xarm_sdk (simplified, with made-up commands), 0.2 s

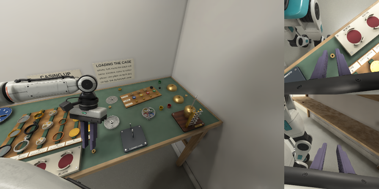R 244 -161 702, 13 88 -46, 99 -14 0, 30. L 249 305 930, -47 -8 -88, -17 98 0, 23. Base. Camera 150 31 1361, 72 28 -64, 36 -93 0
right.set_servo_cartesian([243.6, -160.8, 702.2, 179.8, -62.9, 81.9])
right.set_gripper_position(198)
left.set_servo_cartesian([249.3, 305.1, 930.4, -180.0, -28.5, -170.0])
left.set_gripper_position(153)
base.move(0.0, 0.0, 0.0)

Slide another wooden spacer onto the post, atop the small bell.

left.set_servo_cartesian([248.4, 304.8, 904.4, -180.0, -28.5, -170.0])
